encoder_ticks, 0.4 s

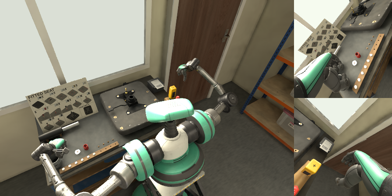R joints 92 84 -43 112 -106 93 -152, 496 -417 1055, 2 -14 -99, 99 -13 4, 55, tips 15 12 125, 21 82 126, 4 82 126, -13 83 122, -28 85 109. L joints 80 117 -61 103 127 -65 -46, 391 521 944, 1 1 -100, -87 50 0, 10, tips 17 -29 106, 18 -65 107, 6 -43 74, -10 -40 66, -21 -39 59. Torso joints 150. Base. Camera -295 395 1914, 60 -38 -71, -52 -86 2
3094,3002,1557,3325,840,3104,313,55,15,12,125,21,82,126,4,82,126,-13,83,122,-28,85,109,2953,3374,1349,3215,3496,1303,1529,10,17,-29,106,18,-65,107,6,-43,74,-10,-40,66,-21,-39,59,150,0,0,2048

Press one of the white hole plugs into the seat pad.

3095,3000,1558,3325,839,3106,314,56,15,12,125,21,82,126,4,82,126,-12,83,122,-28,85,109,2953,3374,1349,3213,3496,1303,1528,10,17,-29,106,17,-65,107,6,-43,73,-10,-40,65,-22,-39,60,150,2,-100,2049
